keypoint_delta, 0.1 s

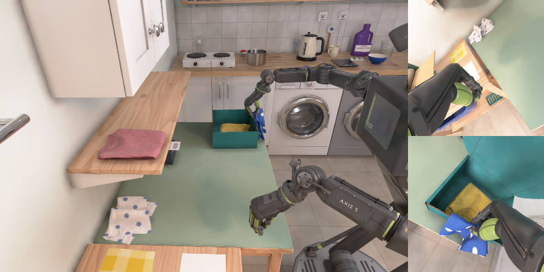R 259 674 1345, 23 97 -1, -97 23 5, 0, tips 16 40 125, 22 52 126, 2 48 125, -12 47 122, -28 85 110. L 158 651 570, 0 100 -1, 99 0 -12, 0, tips 14 -39 123, 22 -48 125, 4 -49 125, -13 -51 121, -28 -53 109. Base. Camera 1625, -1 51 86, 100 3 0

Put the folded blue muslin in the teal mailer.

R480504501503499500494501501t505539478i496474487m503490494r500501500 L500500500500500500500500500t501497499i500499500m500500500r500500500l500499500 B500500500
